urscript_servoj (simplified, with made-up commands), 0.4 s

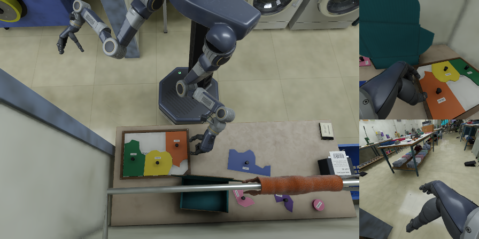R joints 6 62 85 89 -6 -99 -33, 499 -463 101, 44 56 -71, 78 -62 0, 96, tips 15 -12 123, 21 106 124, 4 106 125, -13 107 122, -28 104 102. L joints -19 25 88 118 23 -96 -7, 408 390 80, 47 -46 -76, -70 -72 0, 27, tips 15 -17 124, 15 -76 126, 7 -43 73, -10 -40 64, -22 -40 57. Torso joints 472. Base. Camera 593 498 1133, -22 -22 -95, -71 70 0
right: servoj([0.1052, 1.0795, 1.4905, 1.5540, -0.1048, -1.7198, -0.5678])
right: rq_move(0)
right: set_thumb([0.015, -0.012, 0.123])
right: set_index([0.021, 0.106, 0.124])
right: set_middle([0.004, 0.106, 0.125])
right: set_ring([-0.013, 0.107, 0.122])
right: set_little([-0.028, 0.104, 0.102])
left: servoj([-0.3322, 0.4438, 1.5389, 2.0546, 0.4038, -1.6723, -0.1230])
left: rq_move(182)
left: set_thumb([0.015, -0.017, 0.124])
left: set_index([0.015, -0.076, 0.126])
left: set_middle([0.007, -0.043, 0.073])
left: set_ring([-0.010, -0.040, 0.064])
left: set_little([-0.022, -0.040, 0.057])
set_torso([0.472])
set_base([0.000, 0.000, 0.0000])

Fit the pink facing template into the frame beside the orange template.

left: servoj([0.1427, 0.5187, 1.3962, 1.9414, 0.4087, -1.7833, -0.2529])
left: set_middle([0.007, -0.043, 0.074])
left: set_ring([-0.010, -0.040, 0.066])
left: set_little([-0.021, -0.039, 0.059])
set_base([0.000, 0.000, -0.0001])
